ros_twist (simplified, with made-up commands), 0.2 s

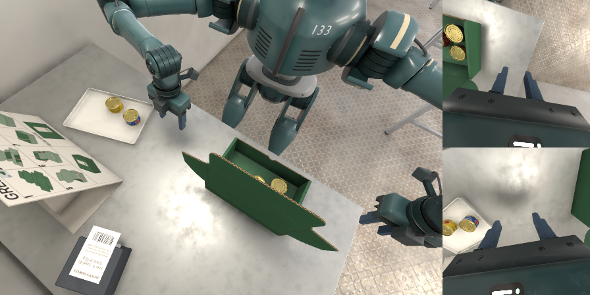R 388 -218 125, 9 -1 -100, 10 100 0, 66. L 423 374 181, 0 0 -100, 8 100 0, 34. Base. Camera 646 51 670, -41 -15 -90, -47 88 6

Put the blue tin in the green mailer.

right_twist: {linear: {x: 0.012, y: -0.222, z: -0.020}, angular: {x: 0.01, y: 0.00, z: -0.19}}
right_gripper: {position: 0.066}
left_twist: {linear: {x: 0.000, y: 0.000, z: 0.000}, angular: {x: 0.00, y: 0.00, z: 0.00}}
left_gripper: {position: 0.034}
cmd_vel: {linear: {x: 0.000, y: 0.000}, angular: {z: 0.00}}
